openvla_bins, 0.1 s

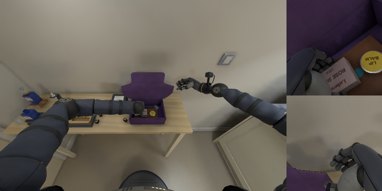R 240 -64 649, -83 24 51, 20 -71 67, 34, tips 15 23 124, 21 71 126, 4 71 125, -12 72 122, -27 74 109. L -14 127 726, 1 70 72, 1 72 -70, 53, tips 15 -11 125, 21 -79 125, 4 -79 125, -12 -79 122, -27 -78 109. Base. Head 0 46. Camera 648, 0 -70 -72

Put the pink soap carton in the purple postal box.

128 128 128 128 128 128 89 128 128 128 128 128 128 128 128 128 128 128 128 128 128 128 128 128 128 128 128 128 100 128 128 128 128 128 128 128 128 128 128 128 128 128 128 128 128 128 128 128 128
